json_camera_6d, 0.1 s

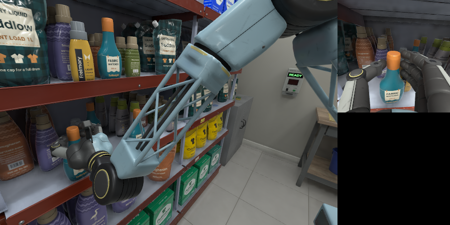R -311 83 525, -73 -24 64, 69 -20 70, 34, tips 0 -31 175, 30 26 177, 0 27 178, -30 31 179. Base. Camera 444, 6 -94 -35
{"arm": {"position": [-0.311, 0.083, 0.525], "rotation": [0.038, -0.948, -0.315, 0.686, -0.204, 0.698], "gripper": 0.034, "thumb": [0.000, -0.031, 0.175], "index": [0.030, 0.026, 0.177], "middle": [0.000, 0.027, 0.178], "ring": [-0.030, 0.031, 0.179]}, "base": [0.000, 0.000, 0.000]}

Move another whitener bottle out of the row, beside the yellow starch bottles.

{"arm": {"position": [-0.310, 0.083, 0.526], "rotation": [0.039, -0.949, -0.313, 0.686, -0.203, 0.699], "gripper": 0.036, "thumb": [0.000, -0.033, 0.175], "index": [0.030, 0.028, 0.177], "middle": [0.000, 0.029, 0.178], "ring": [-0.030, 0.032, 0.179]}, "base": [0.000, 0.000, 0.000]}
